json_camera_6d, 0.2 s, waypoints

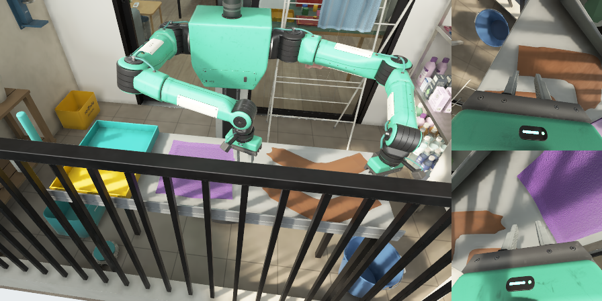R 62 43 1009, 5 73 69, -88 -30 37, 38. L 494 114 979, -8 72 69, -94 18 -30, 35. Base. Camera 829, 1 -71 -71
{"right": {"position": [0.062, 0.043, 1.009], "rotation": [-0.476, 0.621, -0.623, -0.878, -0.297, 0.374], "gripper": 0.038}, "left": {"position": [0.494, 0.114, 0.979], "rotation": [0.339, 0.672, -0.659, -0.937, 0.180, -0.298], "gripper": 0.035}, "base": [0.000, 0.000, 0.000]}

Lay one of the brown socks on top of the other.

{"right": {"position": [0.111, 0.065, 1.006], "rotation": [-0.521, 0.602, -0.605, -0.851, -0.316, 0.419], "gripper": 0.038}, "left": {"position": [0.512, 0.123, 0.979], "rotation": [0.355, 0.666, -0.656, -0.931, 0.192, -0.309], "gripper": 0.035}, "base": [0.000, 0.000, 0.000]}
